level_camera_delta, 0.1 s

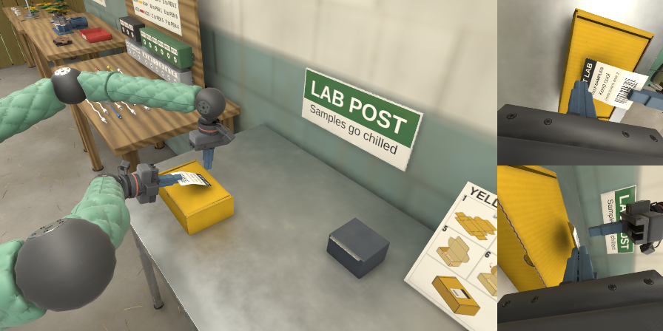R -225 647 829, 79 26 55, 21 -97 15, 0. L -138 639 889, -11 99 -8, -82 -14 -56, 0. Base. Camera 787, -1 59 81, 100 1 0

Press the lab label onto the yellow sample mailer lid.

R502501499 L501500499500500500501 B500500500
